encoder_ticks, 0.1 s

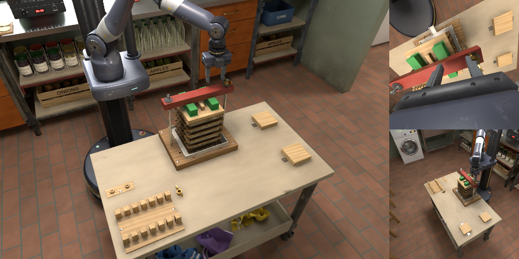R joints -46 43 65 0 71 52, 436 385 349, 0 1 -100, 12 99 1, 56. Torso joints 583. Base. Camera 1335 -140 1055, -64 31 -70, 42 91 1
1530,2534,2792,2051,2861,2641,56,583,0,0,2048

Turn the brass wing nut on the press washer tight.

1505,2579,2714,2051,2895,2575,56,583,0,0,2048
